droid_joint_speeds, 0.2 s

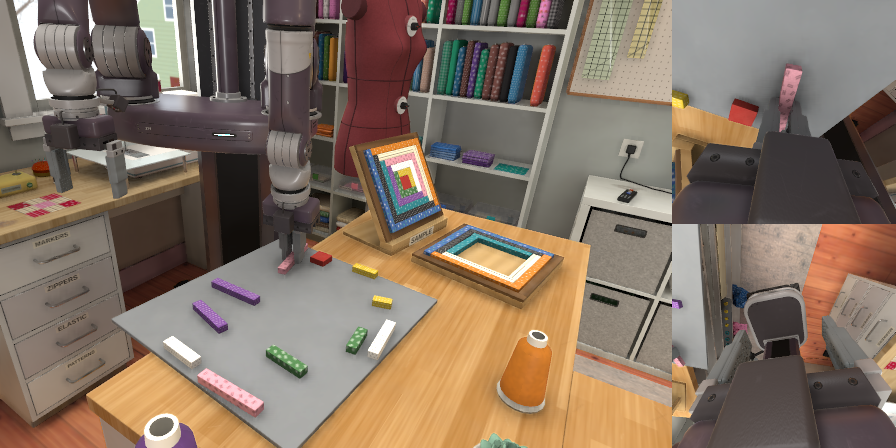R joints -18 7 37 111 0 25 18, 332 -104 861, 0 0 -100, 0 -100 0, 94. L joints 13 22 55 107 -19 6 -3, 246 236 729, -16 1 -99, -16 -99 2, 15. Torso joints 639. Base. Camera 967 407 1130, -90 -11 -41, -15 99 5

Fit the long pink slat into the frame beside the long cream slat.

[0.00, 0.00, 0.00, 0.00, 0.00, 0.00, 0.00, 0.00, 0.17, 0.64, -1.32, 0.96, 0.81, -0.29, -0.95, 1.00, 0.000, 0.000, 0.000, 0.00]
